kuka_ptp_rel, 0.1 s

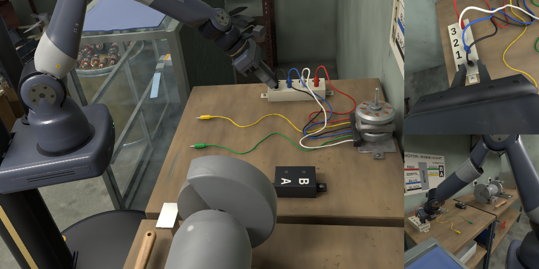R joints -8 42 87 -44 21 62, 653 30 59, 59 -16 -79, -27 -96 0, 28. Torso joints 429. Camera 449 -1005 647, -1 82 -57, 98 -9 -15

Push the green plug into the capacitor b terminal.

PTP_REL {A1 0.17, A2 -1.75, A3 0.44, A4 5.65, A5 1.75, A6 -5.66}
